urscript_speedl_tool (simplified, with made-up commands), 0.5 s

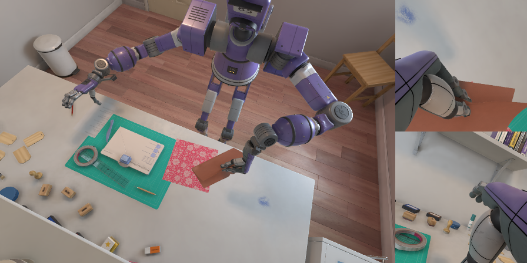R -492 809 554, -14 72 -68, -42 -67 -61, 96, tips 15 -36 106, 21 129 107, 4 130 108, -12 131 104. L 165 785 257, -85 53 -2, -46 -71 54, 0, tips 13 -37 126, 21 -47 125, 4 -49 126, -13 -47 122. Camera 944, 6 88 48, 100 -7 0

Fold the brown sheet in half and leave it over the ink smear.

right: speedl(in_tool([0.000, 0.000, 0.000, 0.00, 0.00, 0.00]), a=5)
right: rq_move(0)
right: set_thumb([0.000, 0.000, 0.000])
right: set_index([0.000, 0.000, 0.000])
right: set_middle([0.000, 0.000, 0.000])
right: set_ring([0.000, 0.000, 0.000])
left: speedl(in_tool([0.040, -0.157, -0.167, 0.24, 0.36, -0.27]), a=5)
left: rq_move(255)
left: set_thumb([0.000, 0.000, 0.000])
left: set_index([0.000, 0.000, 0.000])
left: set_middle([0.000, 0.000, 0.000])
left: set_ring([0.000, 0.000, 0.000])
